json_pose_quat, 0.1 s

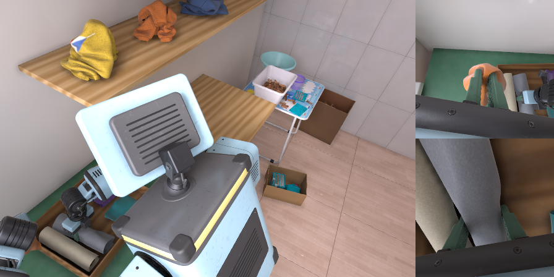R 488 110 30, -1 8 -100, 8 -99 -8, 50. L 491 314 357, 71 0 -70, -12 -98 -13, 11. Base. Camera -135 389 1149, 31 -65 -69, -85 -51 10
{"right": {"position": [0.488, 0.110, 0.030], "rotation": [0.039, -0.998, -0.039, 0.003], "gripper": 0.050}, "left": {"position": [0.491, 0.314, 0.357], "rotation": [0.037, -0.918, 0.082, -0.386], "gripper": 0.011}, "base": [0.000, 0.000, 0.000]}

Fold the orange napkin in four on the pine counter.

{"right": {"position": [0.488, 0.108, 0.032], "rotation": [0.038, -0.998, -0.039, 0.003], "gripper": 0.065}, "left": {"position": [0.491, 0.315, 0.357], "gripper": 0.006}}
